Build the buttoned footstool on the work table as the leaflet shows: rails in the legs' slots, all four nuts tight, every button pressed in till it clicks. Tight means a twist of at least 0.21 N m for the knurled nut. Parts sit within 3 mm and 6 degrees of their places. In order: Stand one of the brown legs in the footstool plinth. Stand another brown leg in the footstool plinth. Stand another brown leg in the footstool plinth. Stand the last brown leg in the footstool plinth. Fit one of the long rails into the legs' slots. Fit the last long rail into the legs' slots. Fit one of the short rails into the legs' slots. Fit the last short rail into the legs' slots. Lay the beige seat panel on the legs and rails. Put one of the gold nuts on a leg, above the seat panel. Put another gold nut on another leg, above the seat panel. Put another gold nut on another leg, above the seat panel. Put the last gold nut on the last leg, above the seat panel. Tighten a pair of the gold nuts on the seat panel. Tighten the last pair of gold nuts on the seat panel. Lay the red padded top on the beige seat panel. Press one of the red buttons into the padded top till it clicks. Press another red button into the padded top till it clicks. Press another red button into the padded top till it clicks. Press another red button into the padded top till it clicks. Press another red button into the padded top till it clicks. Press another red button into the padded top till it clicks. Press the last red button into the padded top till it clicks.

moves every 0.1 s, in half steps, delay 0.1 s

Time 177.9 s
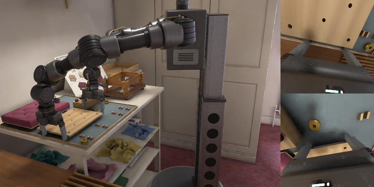C520 R430643568495599489590499457110e463550624 L399643501506599511590500457110e453544492

R496500491 L505498511
R496500491 L506500508
L503500508
hold
hold
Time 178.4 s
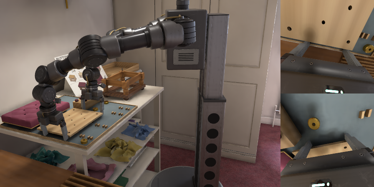C520 R430643567496599489591500457110e463550621 L399642502505599510591500458110e453544492

R497486492 L504486509
R497470492 L504472509
R497450492 L504452509
R498438494 L504440509
R498432494e491450511 L502434510
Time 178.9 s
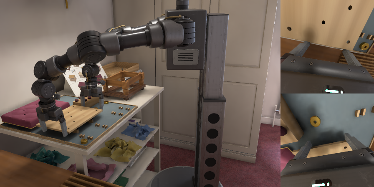C520 R430636567496599490591499458110e462546622 L399636502505599510591500458110e453540489

R498436494498500501500 L504438509
R497446492 L504448509
R497462492 L504464509
R497478492 L504480509
R498490494497500502500
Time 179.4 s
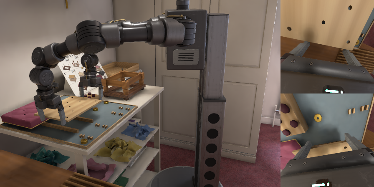C520 R430623567496599490591500458110e461536624 L399623502505599510591500458110e454529485

hold
hold
hold
B500500498
B500500496
B500500492
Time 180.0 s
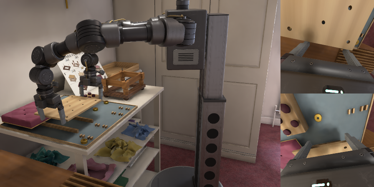C520 R430623567496599490590500457110e461536625 L399623502505599510590500457110e453529486

B500500490
B500500487
B500500486
R497496492 B500500484
B500500484
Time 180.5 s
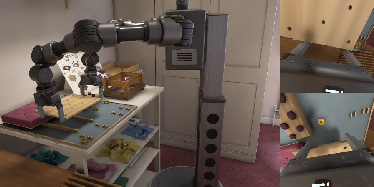C520 R429623573495599490589500454110e463536630 L396623510505599510589500454110e449529491

L504498509 B500500483
B500500483
B500500484
B500500486
B500500487
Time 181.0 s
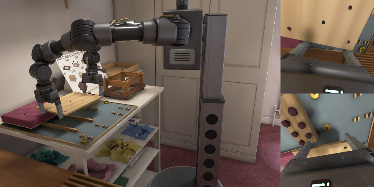C520 R429623582495599490586500448110e466536636 L392623520506599509586500448110e444529498

B500500489
B500500491
B500500495
B500500498
hold
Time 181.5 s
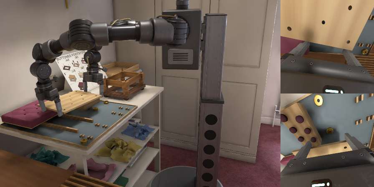C520 R429623586494599491584500446110e468536639 L390623526506599509584500446110e442529502

hold
R503492500 L510496517503500498500
R508488511 L516492526
R516484526 L526484540
R522480538497498502500 L534480552502498499500
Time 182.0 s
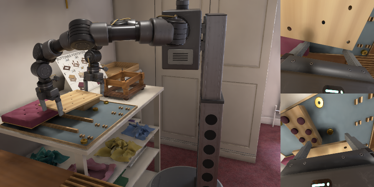C520 R431622588494599491584500446110e468535644 L392622528506599509584500446110e442528501

R530474552 L543474565
R539470563498498501500e507460583 L549470576
R542468570498498501500e510454591 L554468584504498499500
R544466572e517464593 L556468586
R544466572e522474590 L554468584
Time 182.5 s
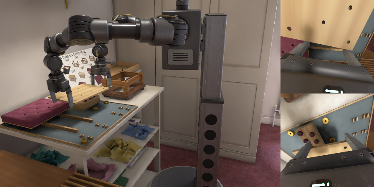C520 R440616605494599491585500448110e470527666 L403616544506599509585500448110e443524500

R544468572497498500500 L556470586503500498500
R542468573 L556468586503498498500
R544472572498498501500e535460581 L556472586
R545474574498498501500e540456577 L557474587
R546478573e545470581 L558478586503498500500
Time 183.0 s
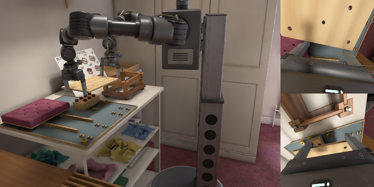C520 R451610624494599491586500449110e476522684 L415610562506599509586500449110e442521506

R546482575497498500500e549484580 L558484586
R546488575 L558488589503498498500
R546492575497498502500 L558492589e499498562
R546494575497498502500 L558494589e502498565
R546494575498498501500 L559496588504498499500e504502568
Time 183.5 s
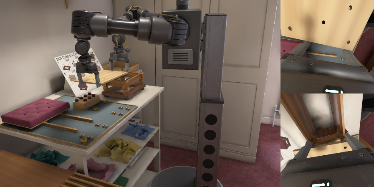C520 R464606645495599490587500451110e489517704 L429606582506599509587499451110e441520520

R546496575498496501500 L559496588
R545498574 L557496587504498499500
R546498575498498501500 L558498589
R547498577498498501500 L559498591e518492578
R546500575 L559500588503498498500e524482579
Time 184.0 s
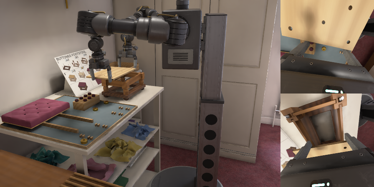C520 R476606667495599490588500453110e509518723 L442606603505599510589500453110e443521538

R544504569498496501500 L557502584
R541506564 L553506578
R532508553e570508529 L544508567504500499500
R524510542 L536510555
R515508524498498501500 L525508539504500499500
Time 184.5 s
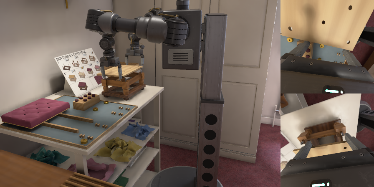C520 R488608687495599490589500455110e533522735 L456608623506599509589499455110e450521559

R508506511 L518506526
R503500500 L512502516
hold
hold
R497498492
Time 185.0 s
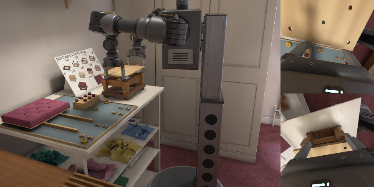C520 R490610691495599491589500455110e536523736 L458610626506599510590499456110e451522562

hold
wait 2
R497504492498498504500 L506500508505500504500
R499510491499498508500 L507506507505500507500
R500514493 L507510507
R498514494 L506512508504502502500
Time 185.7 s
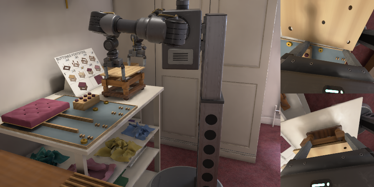C520 R490611691493599491589502455110e537524737 L458611626503599510590502456110e451522562

R497518492 L504518509
R497522492 L505524507
R497520492 L505522507
R497516492 L505516507
R497508492 L506508508
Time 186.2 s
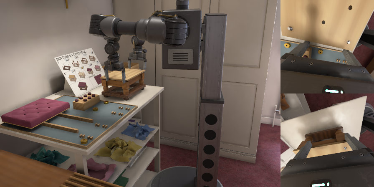C520 R491617691492599491589503455110e536527737 L458617627502599510590503456110e451527562

L505502507
R499496496 L502498503
R501496502 L502496499
R505498507 L500498493
R507498510 L495498489
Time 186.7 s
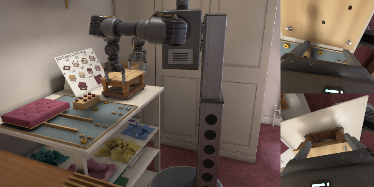C520 R491618691492599490589503455110e538528737 L459617626502599511589503455110e451527561

R505500507 L496500491
R502500503
hold
hold
R500490500 L497492495500498500460
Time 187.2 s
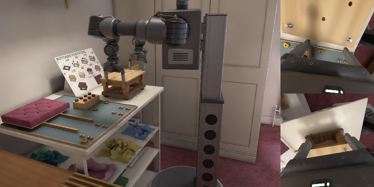C520 R492618693491599490590503456110e539528738 L458617625503599512589503455110e450527560

R498480501 L492484489500496500460
R494464502502500499500 L484484474500494500460
R489450505503500498500 L477488460502490499460
R484436509505498497500e485460493 L465496444502486499464e480492441
R476426512507498495500e479444488 L458506430500482497500
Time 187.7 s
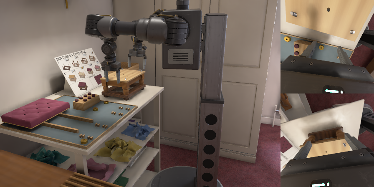C520 R490607694493599492590503456110e539523737 L453614617502599513592503462062e446525551

R472420515509496491500e471430484 L450520418500480497500
R473424517509496491500e467426474 L446532413500478497500
R474436516507498493500e475430476 L445538412500478497500
R480450514507498495500e481442477 L447542415500480497500
R487466509505498497500 L456548423499482498500
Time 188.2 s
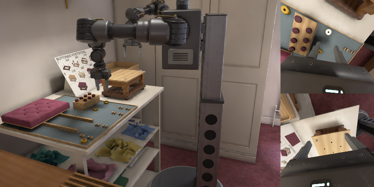C520 R483589698499600498591501459110e533505732 L439623595502599514598501480046e441530529

R492480506503500498500 L462552436500484500500
R496492505502500499500 L470550450500488500500
L479546466500490500500
R500500500 L488534484
L496524491500498500500
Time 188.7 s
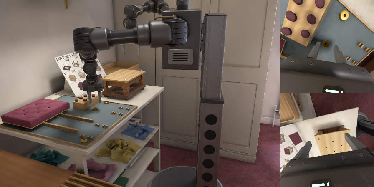C520 R482586699500600500591500459110e531503731 L432635583501599514600500491046e441539520

L499512496
hold
hold
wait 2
L498514501
L497528502
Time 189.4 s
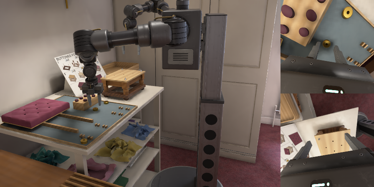C520 R482586699500600500591500459110e531503731 L432637583501599514600500491046e441541519

L498536501
L498530501
L500520500
L500508500500500500476
hold
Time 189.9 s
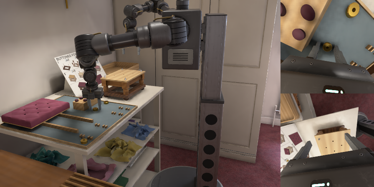C520 R482587699500600500591500459110e531503731 L431644583501599514600500491046e441545521

L502502499
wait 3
L500502500500500500490
hold
hold
L500486500
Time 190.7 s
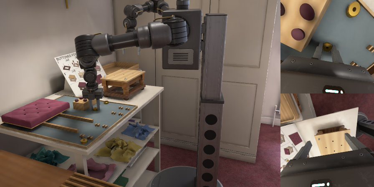C520 R482586699500600500591500459110e531503731 L431644583501599514600500491029e441545521

L500470500e496474498
L500462500e497468495
L502466499
L500478500
hold
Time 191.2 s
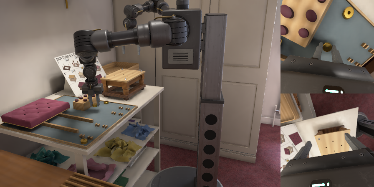C520 R482586699500600500591500459110e531503731 L431637583501599514600500491029e441540520

hold
hold
L506494505500502500500
L515488514500506500500
L527476528500512500500
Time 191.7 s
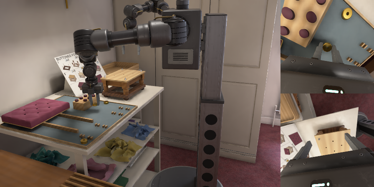C520 R482586699500600500591500459110e531503731 L432636584502599514599500490029e441540520

L537468538500518500500
L547458550500522500500
L554450560500526500500
L562444567500530500500e505458563
L564444567500530500500e509454565
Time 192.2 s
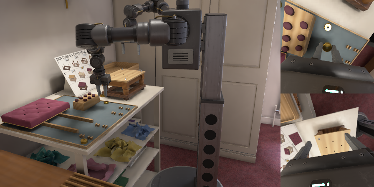C520 R482586699500600500591500459110e531503731 L445624598504599513595500468029e441532532

L564444567500530500500
L564444567499530498500
L563442568500530500500
L563444568502530499500
L559450563500530500500
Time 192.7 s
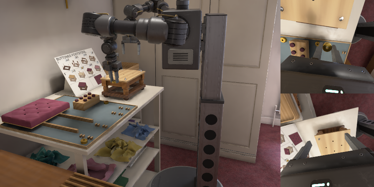C520 R482586699500600500591500459110e531503731 L462609616508599512582500443029e447521551

L556456558500528500500
L547468550500522500500
L537478538500516500500
L525488524502512499500
L515494514502508499500
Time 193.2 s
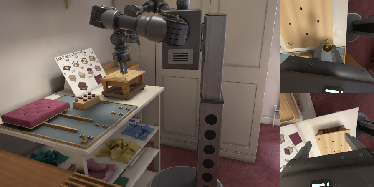C520 R482587699500600500591500459110e531503731 L473602628510599510570500429029e453516564

L506498505
hold
L500500500
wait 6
L502512499
L500526497e501510504
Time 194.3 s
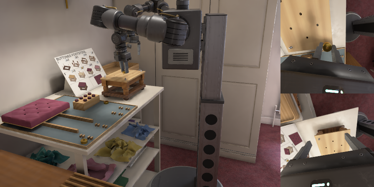C520 R482586699500600500591500459110e531503731 L474602629510599510569500428029e454516564

L500530497
L500524497
L502520499
L500518500
L499514498
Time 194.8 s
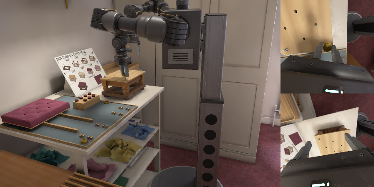C520 R482587699500600500591500459110e531503731 L474609628510599510569500428029e453520565

L499512498
hold
hold
hold
L500504500
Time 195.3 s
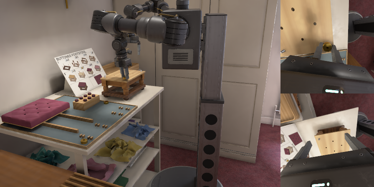C520 R482587699500600500591500459110e531503731 L474611628510599510569500428029e453521565

L500508500
hold
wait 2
L500502500500500500514
L500502500500500500512
hold
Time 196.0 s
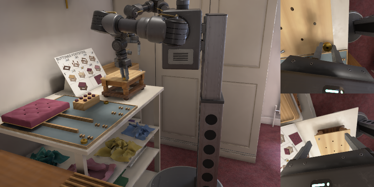C520 R482586699500600500591500459110e531503731 L474612628510599510569500428035e453522565

hold
L502498499
hold
hold
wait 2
R496502491500490500460 L499488498
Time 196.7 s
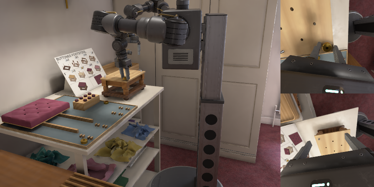C520 R482586699500600500591500459110e531503731 L474612628510599510569500428041e453522565

R491504477500478500460 L499476496
R484510460500464500460 L496466483498498501500
R479514446500448500460 L491460467498494501500
R470518430500432500464e435488463 L485458447498490501500
R466522417500420500500 L479460429497488500500
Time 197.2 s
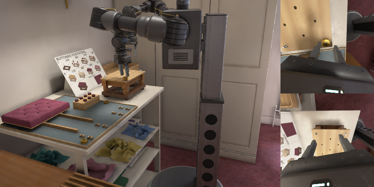C520 R478589690500600500599500490069e520501725 L473604624509599510571500430041e451516559

R463524409500412500500 L474470408497484500500
R461526407500410500500 L472478395497480500500
R461526407500408500500e417500434 L470484389496480501500e475480398
R461524407498408501500e423500429 L470486391496480501500e483480399
R461524407498408501500e427504424 L470488391496480501500e492470398
